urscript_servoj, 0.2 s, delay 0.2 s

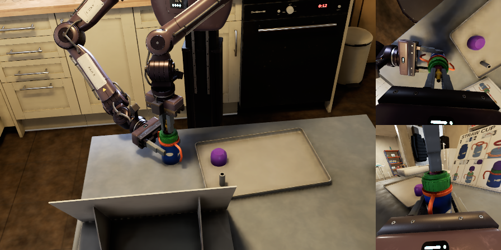R joints 44 44 -99 86 28 21 -123, 507 -15 59, 50 86 -9, 87 -50 -1, 60. L joints 112 -2 -129 83 -54 24 -30, 509 -15 139, 3 1 -100, 42 91 2, 14. Torso joints 779. Base. Camera 1483 273 974, -75 -17 -63, -18 98 -5
servoj([0.7635, 0.7617, -1.7316, 1.5084, 0.4905, 0.3593, -2.1547]) # right
rq_move(116) # right
servoj([1.9545, -0.0264, -2.2460, 1.4450, -0.9367, 0.4234, -0.5171]) # left
rq_move(222) # left
set_torso([0.779])
set_base([0.000, 0.000, 0.0000])

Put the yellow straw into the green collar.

servoj([0.7621, 0.7601, -1.7316, 1.5051, 0.4912, 0.3606, -2.1548]) # right
rq_move(137) # right
rq_move(187) # left
